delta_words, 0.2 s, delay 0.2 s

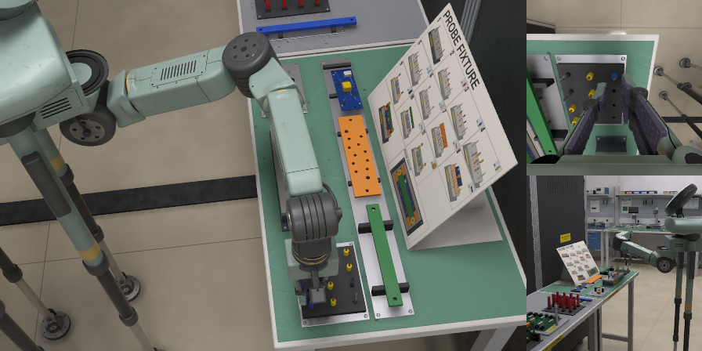R 24 1041 503, 0 100 0, -100 0 -9, 20. Camera 1918, -5 81 59, 100 6 0

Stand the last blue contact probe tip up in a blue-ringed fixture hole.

R right 1 down 11 near 12 tipaway 0
